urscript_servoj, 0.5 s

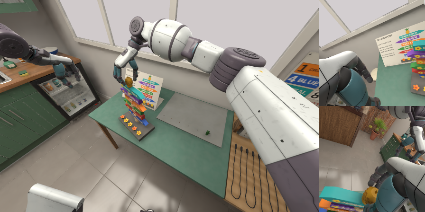R joints 101 -4 -81 62 120 -83 -67, 616 306 421, 0 -1 -100, -68 73 0, 46, tips 21 25 153, 34 91 155, 9 92 155. L joints 102 100 -81 120 76 -67 33, 510 569 439, 0 0 -100, -98 -18 0, 26, tips 22 -26 153, 22 -90 155, 9 -55 93. Torso joints 551. Base. Head 12 46. Camera 131 19 753, 68 15 -71, 22 -98 0
servoj([1.7597, -0.0636, -1.4220, 1.0763, 2.0948, -1.4572, -1.1761]) # right
rq_move(156) # right
set_thumb([0.021, 0.025, 0.153]) # right
set_index([0.034, 0.091, 0.155]) # right
set_middle([0.009, 0.092, 0.155]) # right
servoj([1.7845, 1.7417, -1.4130, 2.0953, 1.3185, -1.1772, 0.5828]) # left
rq_move(199) # left
set_thumb([0.022, -0.026, 0.153]) # left
set_index([0.022, -0.090, 0.155]) # left
set_middle([0.009, -0.055, 0.093]) # left
set_torso([0.551])
set_base([0.000, 0.000, 0.0000])
set_head([0.2177, 0.7955])

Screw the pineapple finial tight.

servoj([1.7779, -0.0589, -1.4509, 1.0833, 2.1199, -1.4354, -1.1659]) # right
rq_move(164) # right
set_thumb([0.022, 0.028, 0.153]) # right
set_index([0.034, 0.088, 0.155]) # right
set_middle([0.009, 0.088, 0.155]) # right
servoj([1.7860, 1.7430, -1.4116, 2.0974, 1.3192, -1.1779, 0.5832]) # left
rq_move(200) # left
set_head([0.2166, 0.7953])
